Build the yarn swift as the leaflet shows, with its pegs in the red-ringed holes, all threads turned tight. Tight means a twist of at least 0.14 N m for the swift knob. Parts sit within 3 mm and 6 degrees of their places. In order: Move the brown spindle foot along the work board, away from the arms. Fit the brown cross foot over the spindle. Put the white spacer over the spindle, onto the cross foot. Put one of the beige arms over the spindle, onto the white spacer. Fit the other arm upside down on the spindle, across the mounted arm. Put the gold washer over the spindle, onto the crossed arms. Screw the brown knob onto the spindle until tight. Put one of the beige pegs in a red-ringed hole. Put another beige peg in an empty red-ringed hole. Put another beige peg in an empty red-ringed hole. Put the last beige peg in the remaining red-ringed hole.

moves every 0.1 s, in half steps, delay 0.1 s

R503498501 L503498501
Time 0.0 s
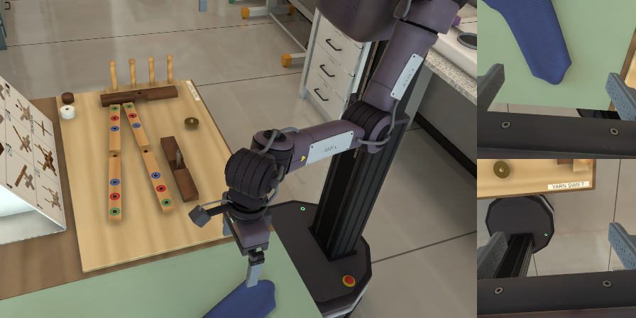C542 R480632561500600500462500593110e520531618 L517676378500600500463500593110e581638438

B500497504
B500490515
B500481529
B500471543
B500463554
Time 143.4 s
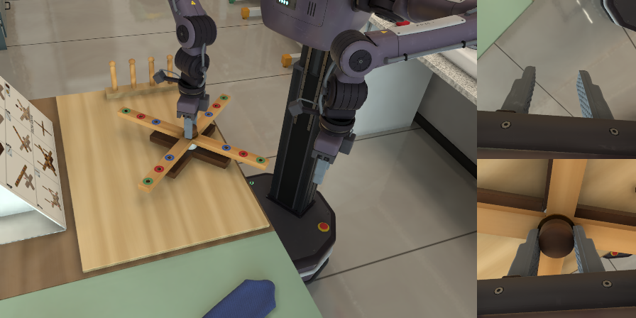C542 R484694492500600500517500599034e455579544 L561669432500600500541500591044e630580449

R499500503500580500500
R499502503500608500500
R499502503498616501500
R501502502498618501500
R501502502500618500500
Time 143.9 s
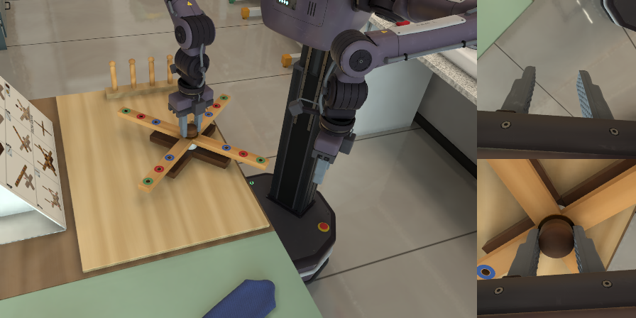C542 R484694492500600500590500544034e451587547 L561669432500600500541500591044e630580449

R501502502500618500500
R501504502498618501500e492528507
R501504502498618501500
R501504502500618500500
R501504502500618500500
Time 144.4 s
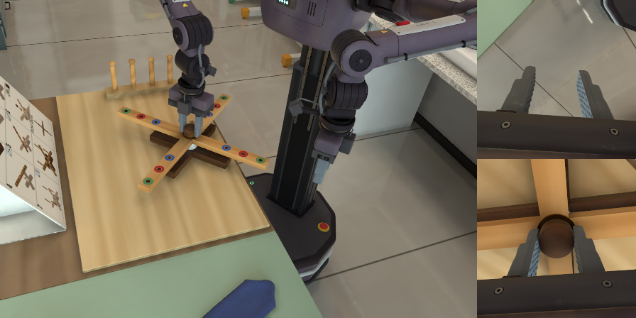C542 R484694492500600500579500439034e449595549 L561669432500600500541500591044e630580449

R501504502500618500500e497526504
R501504502500618500500
R501504502500618500500e500510500
R501504502500618500500e501502497 Le495500498
R501504502500618500500e502500495
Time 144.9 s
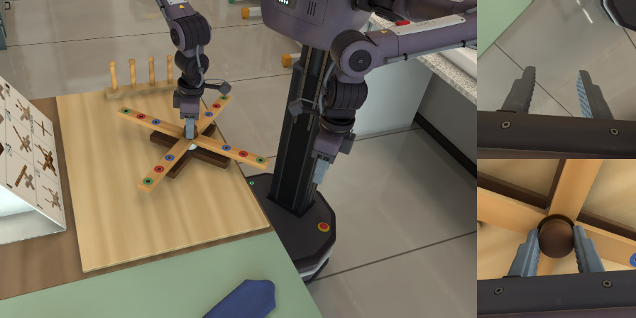C542 R484694492500600500480500402034e448599551 L561669432500600500541500591044e630580449

R501504502500618500500e502502495
R501504502500618500500e502502495
R501504502500618500500e502502495
R501504502500616500500e502506495
R501504502500586500500e503504496
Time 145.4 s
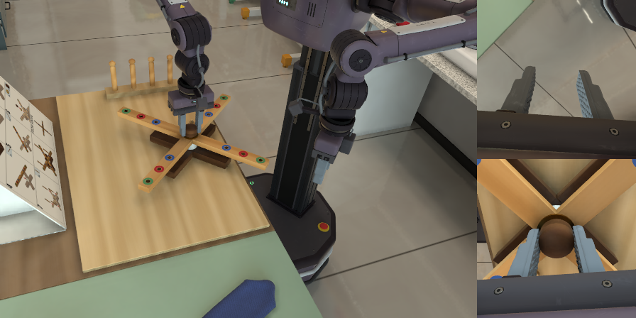C542 R484694492500600500403500475034e448599551 L561669432500600500541500591044e630580450

R501504502500540500500
hold
hold
R501504502500504500500
R501504502500526500500
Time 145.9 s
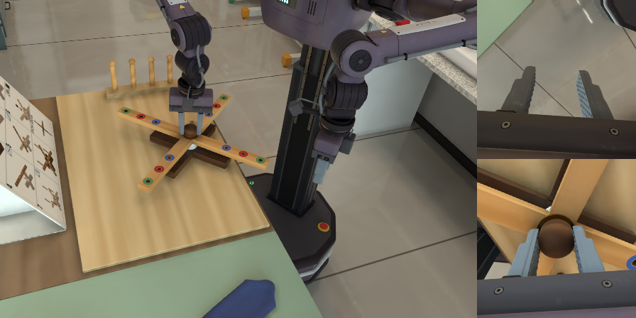C542 R484694492500600500400500494034e448599550 L561669432500600500541500591044e630579449

R501504502500548500500e503508496
R501504502500560500500e502494495 Le495504498
R501504502500564500500
R501502502500564500500e501506497
R501502502499558498500
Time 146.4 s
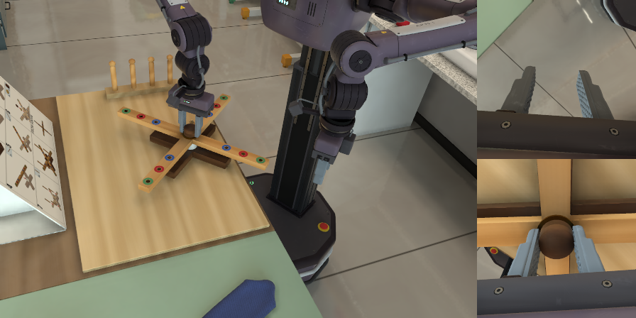C542 R484695492500600501411499546034e448599550 L561669432500600500541500591044e630580450

R501502502497538499500
hold
R502502503500502500500
hold
hold
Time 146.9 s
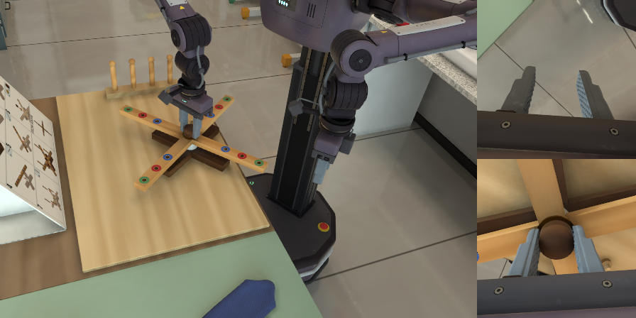C542 R484695492499600500420499560034e448600550 L561669432500600500541500591044e630581450

R502502503499500498510
R502502503499500498509
hold
hold
hold
R500500504500500500500
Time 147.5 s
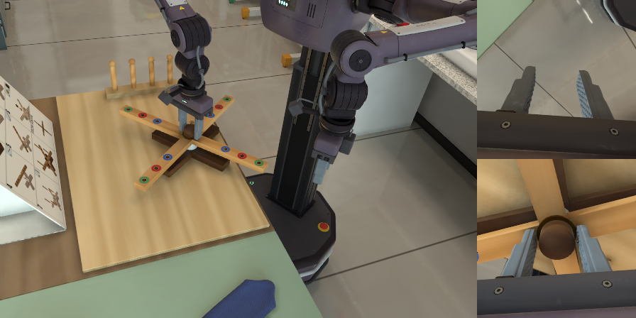C542 R484695492500600500420500560043e448600551 L561669432500600500541500591044e630581450

R500498504500494500500
R499496503500466500500
R500494500500436500500
R500496500500422500500
R501498502500420500500e506480490
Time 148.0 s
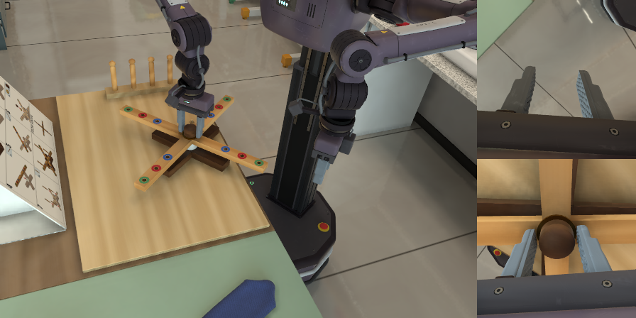C542 R484694491500600500403500524043e448598550 L561669432500600500541500591044e630581450

R500498504500420500500
R499498503499426498460
R499500503499454498460
R499500503500484500460
hold
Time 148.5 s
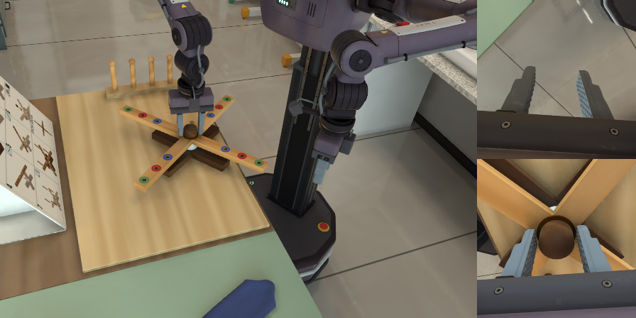C542 R484694491500600500404500473043e449595549 L561669432500600500541500591044e630580450

hold
R499498503500500500465
R499498503500502500500
R499500503498516501500
R499502503498532501500
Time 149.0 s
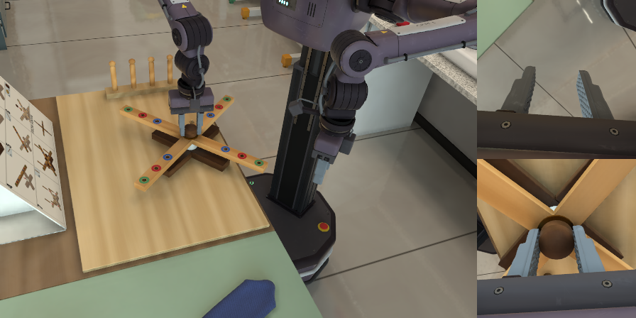C542 R484694491500600500403500477034e449595549 L561669432500600500541500591044e630580450

R500502504500540500500
R500502504500540500500e500506500
R501502502500526500500 Le495502498
hold
hold
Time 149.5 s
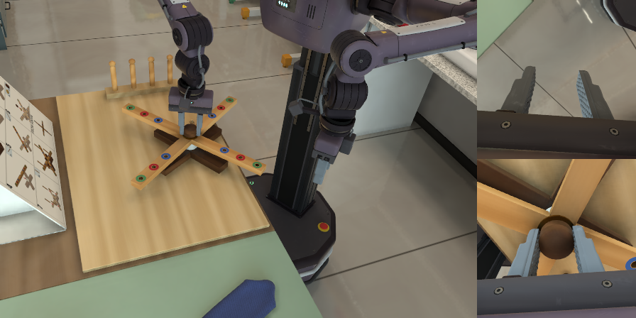C542 R484695492499600500400499501034e449596549 L561669432499600500541500591044e630580450

hold
R499500503500500500500
hold
hold
hold
R499500503500500500516
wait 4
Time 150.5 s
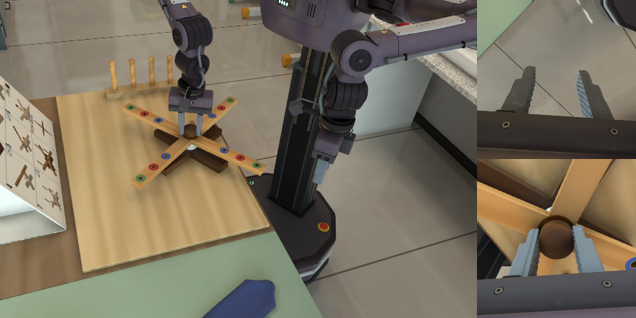C542 R484695492500600500400500501041e449596549 L561669432500600500541500591044e630581450

R501498502
hold
hold
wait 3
R497500504500502500500
R496500505
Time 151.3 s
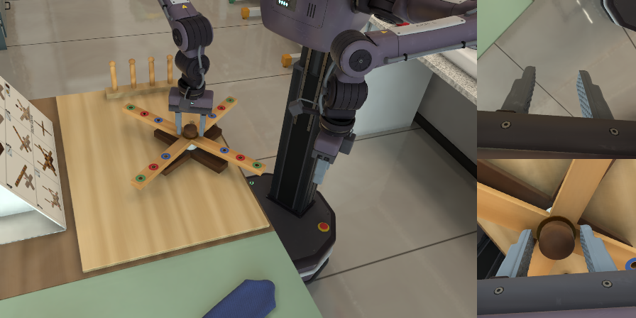C542 R484695491499600500400499502050e449596549 L561669432500600500541500591044e630581450

hold
hold
hold
R500494504 L499494503
R500484504e500486500 L499482503e494482497
R499468503e502470499 L499466503e494466497
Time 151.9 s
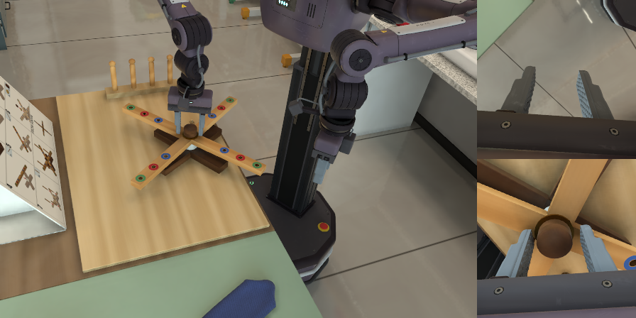C542 R483693492499600501400499502050e449595550 L561668432500600500541500591044e630579450

R501456502e501458497 L500454504e495456498
R502448503e500456500 L502448503e496456500
R501450502e500458500 L502450503e495458498
R499456503e500460500 L499456503e494458497
R499460503e501460497 L499458503e491458496
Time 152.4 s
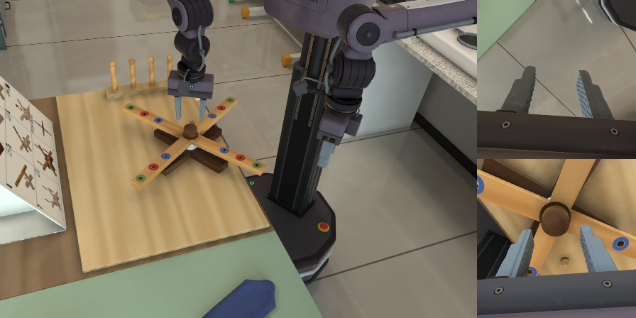C542 R483680492500600500400500502050e448583550 L561655432499600500541500591044e631568450

R499456503e501456497 L499456503e494456497
R499454503e502456499 L500454504e494454497
R499454503e502456499 L500454504e495454498
R499460503e501460497 L502460503e492458498
R501472502e503466496 L499470503e491462496
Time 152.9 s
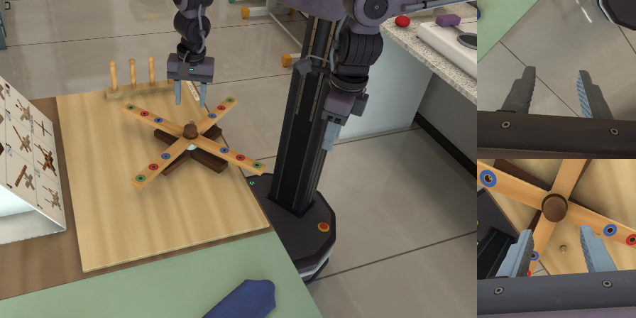C542 R483669492500600500400499502050e448571550 L561643432500600500541500591044e631556450

R501486502e503482496 L499486503e493480495
Re501496497 Le494494497
R500500504
hold
hold
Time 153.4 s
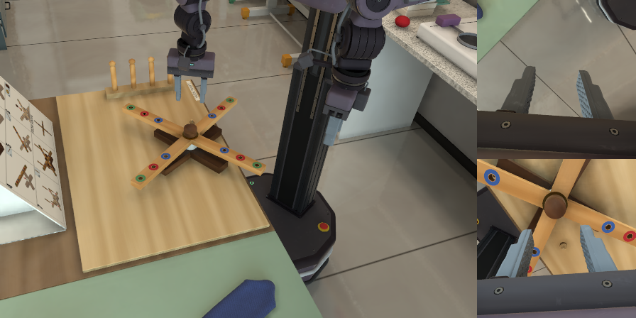C542 R483667492499600500400499502050e449568549 L561642432500600500541500591044e630553450

hold
R499498503 B501505493
B504514481
B508525466
B511535454
B514543444
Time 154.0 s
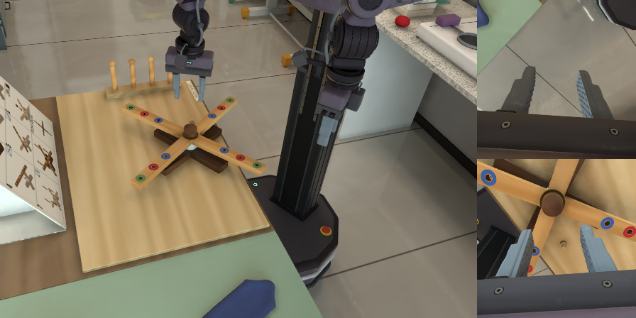C542 R482667493500600500400500509050e454568552 L555641427500600500547500588044e625553436

B516548436
B517551431
B517553428
B518552429
B517548434
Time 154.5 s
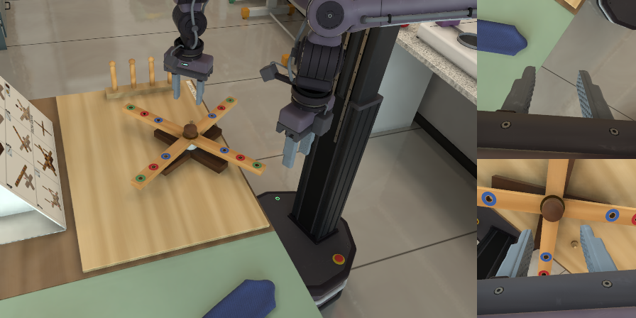C542 R481667491500600501406499534050e469568557 L536642409500600501568500573044e604553400

B514542442
B511535452
B509527463
B505517476
B502507490
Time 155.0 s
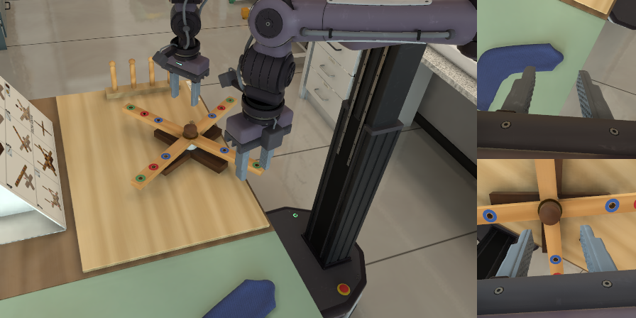C542 R479667491500600501414499551050e479568559 L517642400500600501581500559044e586553381

hold
hold
L501498502
hold
hold
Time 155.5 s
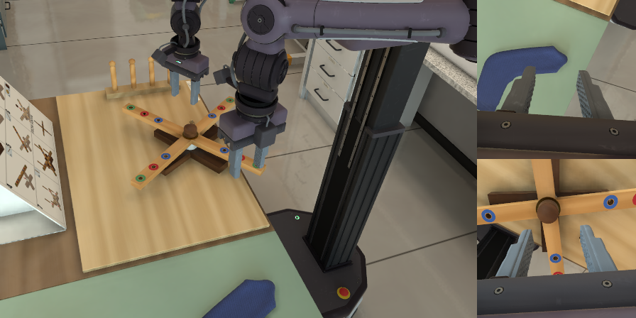C542 R479667492500600500415500552050e479568559 L517641401500600500581500558044e586553381

hold
hold
hold
hold
R495498516
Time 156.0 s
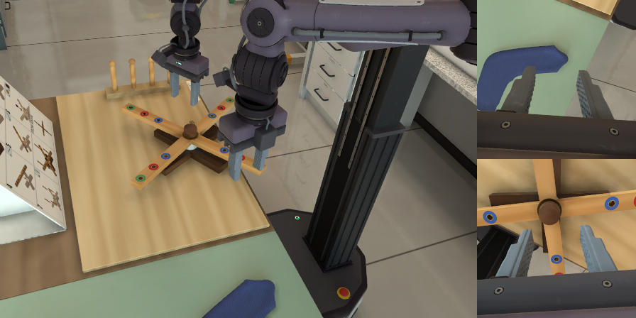C542 R480667491500600501415499552050e479568559 L517642400500600501581500558044e586553381

R488498532500498500500
R477500557500494500500
R467500580500492500486
R459498599500490500500
R453498609498490501500e522488588
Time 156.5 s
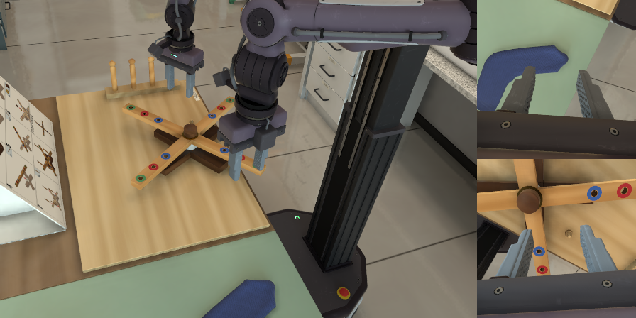C542 R473667505500600501412500548050e481567575 L517642400500600501581500558044e586553381

R454500611500490500500e526488584
R452498607500488500500e531492579
R452498607500488500500e533494571
R455500608500490500500
R455498608500490500500
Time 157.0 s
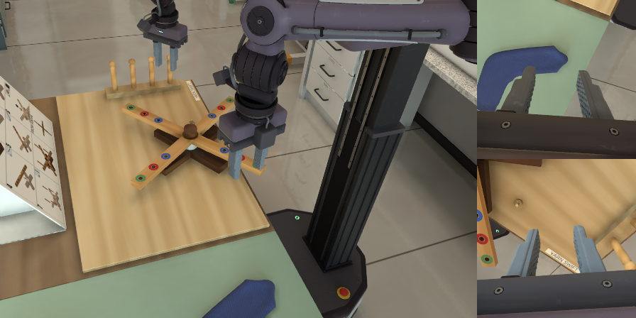C542 R460667535500600500408500539036e490565597 L517641400500600500581500558044e586553381

R455502608500490500500
R455510603500490500500
R459522594500490500500
R469540572501492502500
R481552547501494502500
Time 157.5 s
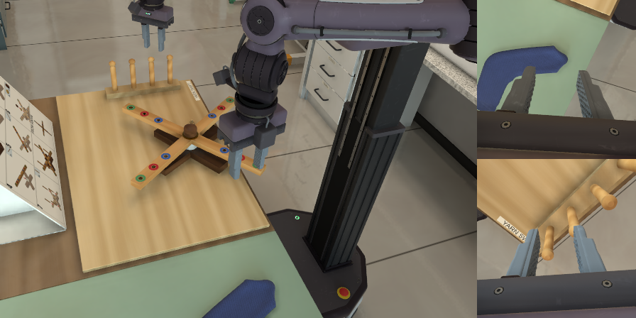C542 R448671563500600499405500530036e498568607 L517641401500600500581500558044e586553381

R490546524
R499530507
R503512501
hold
hold
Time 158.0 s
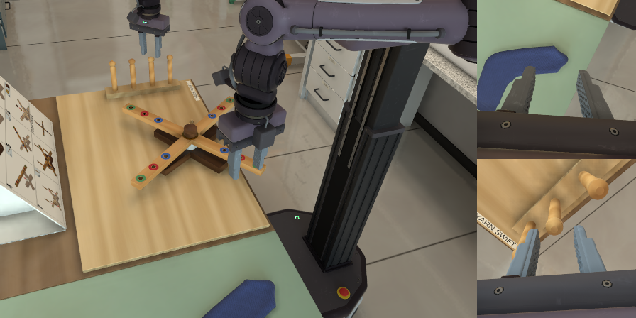C542 R446680567500600500404500528036e497571606 L517641400500600500581500558044e586553381

hold
hold
hold
R503498496
hold
R503498498
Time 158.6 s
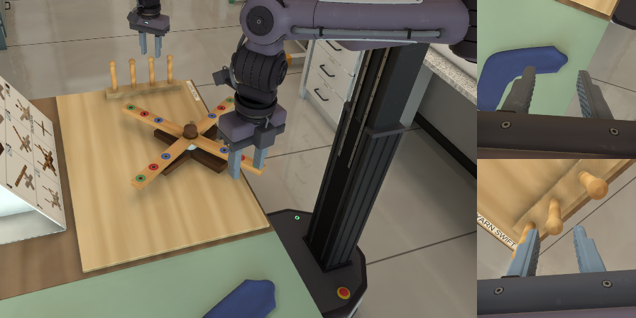C542 R446680567500600500404500528036e496571606 L517641400500600500581500558044e586553381

hold
hold
R503506496
R503516494
R503530496
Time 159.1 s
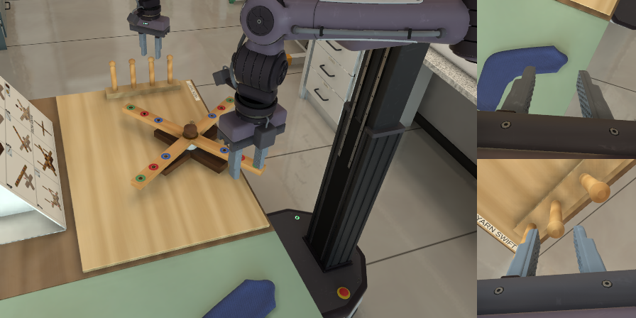C542 R446682566500600500404500528036e496571605 L517641401500600500581500558044e586553381

R502540499
R503534501
R502522499500500500464
R502510499
R504504500
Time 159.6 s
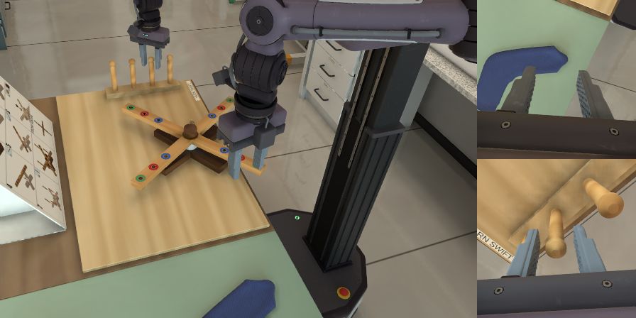C542 R446690566500600500404500528036e494575602 L517641401500600500581500558044e586553381

R503500501
hold
hold
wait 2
R503486501
R503472501
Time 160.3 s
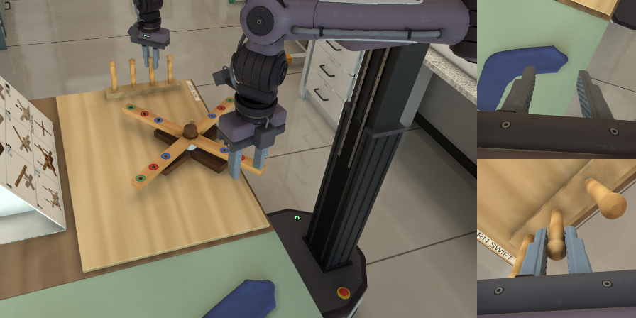C542 R446689566500600500404500528018e494574603 L517641400500600500581500558044e586553381

R503448498
R509428491
R525422470
R543430450
R558450428e493480492
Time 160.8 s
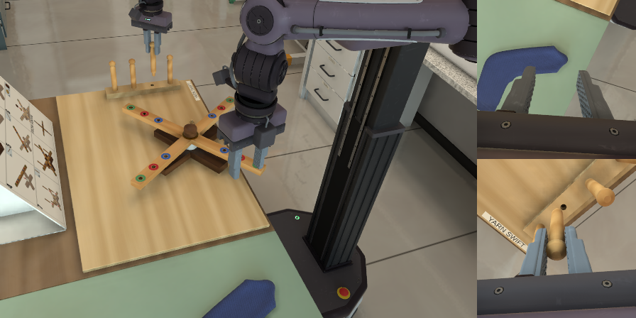C542 R451672560500600499404500528018e498569608 L517641401500600500581500558044e586553381

R570472412
R576490402
R579498403
R579498403e462498445
R580500405e459498436
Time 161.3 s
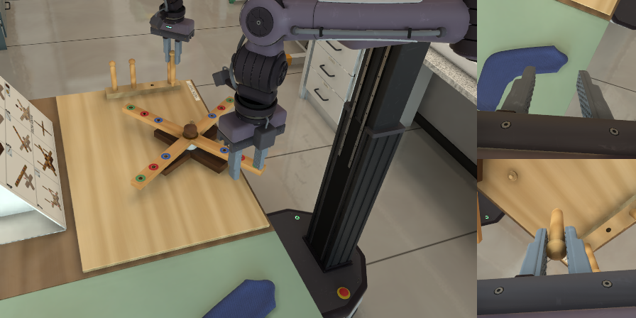C542 R471668534500600500404500528018e491568598 L517642400500600500581500558044e585552381

R578498406e459504422
R577498404e460506412
R577500404e463506401
R578500406
R577498404
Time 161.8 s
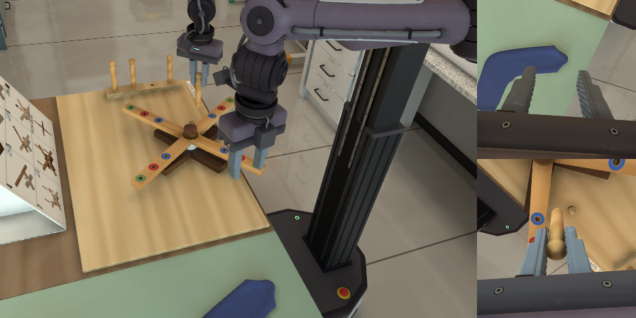C542 R491668507500600500404500528018e480569574 L517641400500600500581500558044e585552381

R578498406
R578498406e495516386
R578500406497500499500e505500378
R573512413e516494381
R563522424e524506395
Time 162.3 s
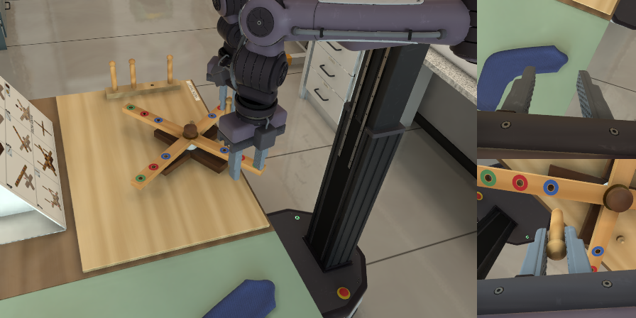C542 R512669481500600499404500528018e480571541 L517642400500600500581500558044e586553381

R547526444e522522428
R530524467e514524460
R512514489
R503504501
hold
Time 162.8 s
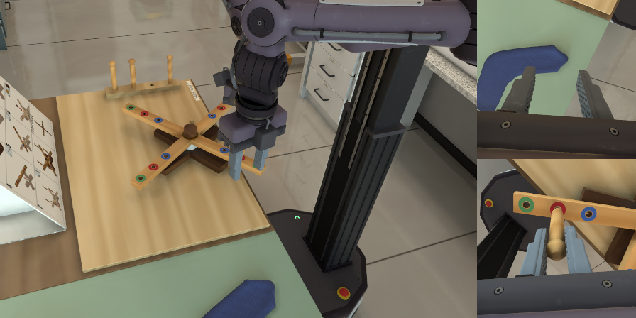C542 R519675472501600499404501528018e484575530 L517641400500600500581500558044e585553381

hold
hold
hold
R500500504
hold
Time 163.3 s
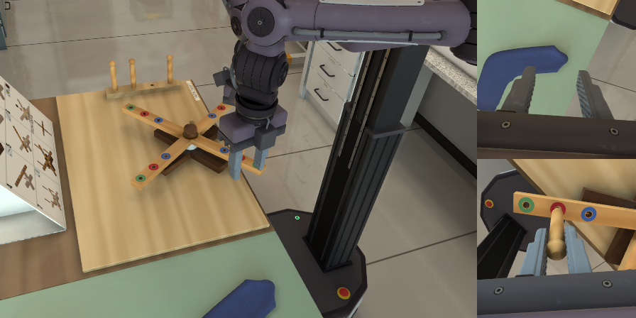C542 R519675472501600499404501528018e484575530 L517642400500600501581500558044e586553381

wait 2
R502498503
hold
R501500502
R501502502
R501504502
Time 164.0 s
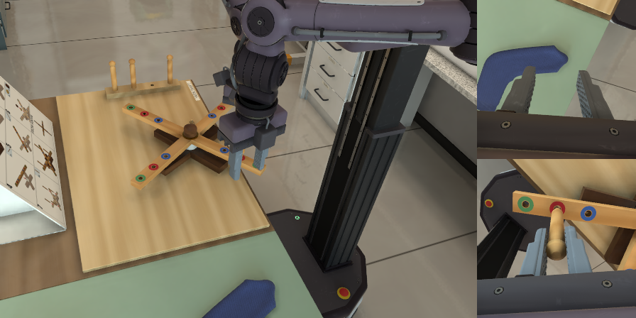C542 R519675472501600499404501528018e484576530 L517641400500600501581500558044e586553381

R501504502
R502504503
R504506503
R504508503501500502500
R503508501
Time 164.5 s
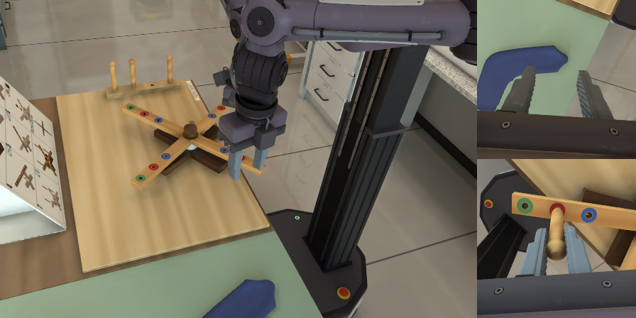C542 R519677472500600499404501528018e484577529 L517641400500600500581500558044e586553381

R503508501502500503500
R504508500502500503500
R504508500502500503500
R504510503502500503500
R504510503502500503500
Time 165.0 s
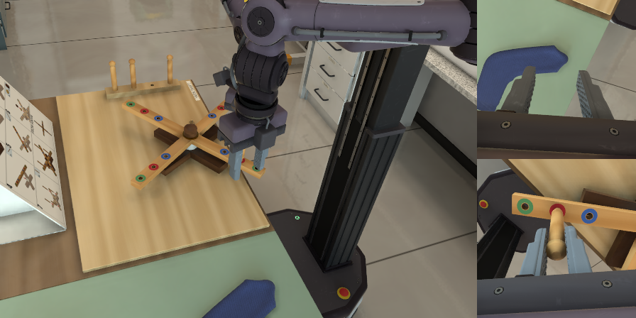C542 R519679471497600501404497528018e486578526 L517641400500600500581500558044e586553381

R502510503
R502512503
R502514503
R502514503501500502500
R502514503
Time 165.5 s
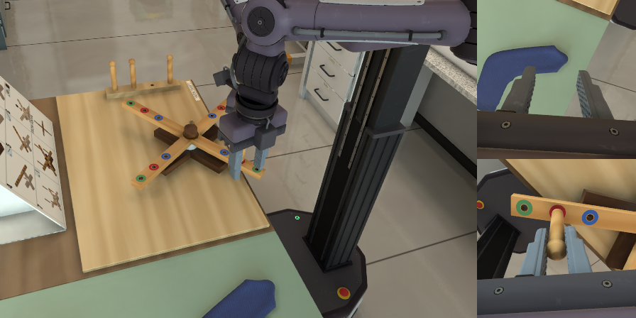C542 R520681471496600502404495528018e487579524 L517641400500600500581500558044e585553381

R500512504
R500512504
R500512504
R500512504500500500500
R498510505
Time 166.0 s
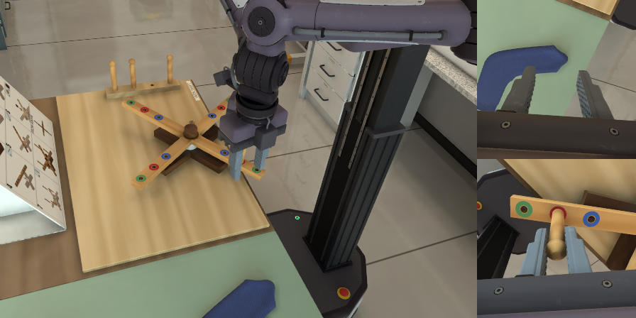C542 R520683471495600503404494528018e487580523 L517641400500600500581500558044e585553381

hold
hold
R498500505498500497500
R497492506497500495500
R495488503496504493500
R492486498496508493500
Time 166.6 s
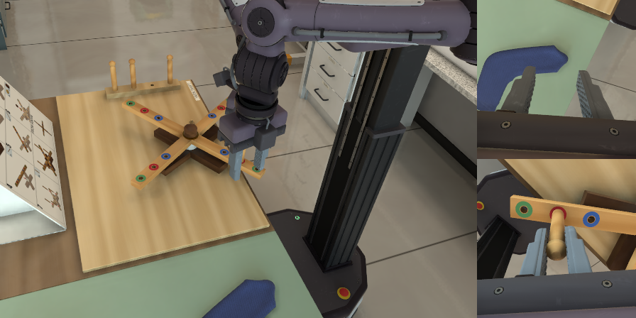C542 R519681471497600501404497529018e486580527 L517642400500600501581500558044e585553381

R490488494497510495500
R492490493498510497500
R493494492497508499500
R493498492498508501528
R495498496500506500500e502492495
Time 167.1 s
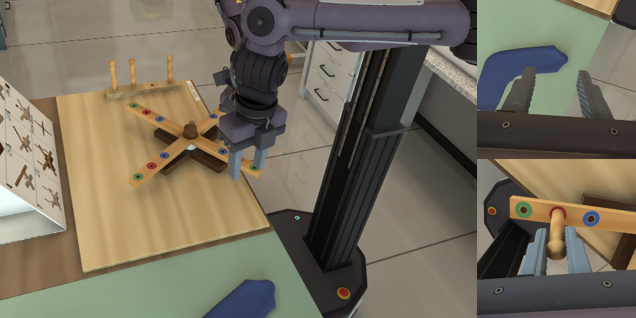C542 R517679469501600499407501537018e485580529 L517641400500600500581500558044e586553381

Re501494497
hold
hold
hold
R502498503
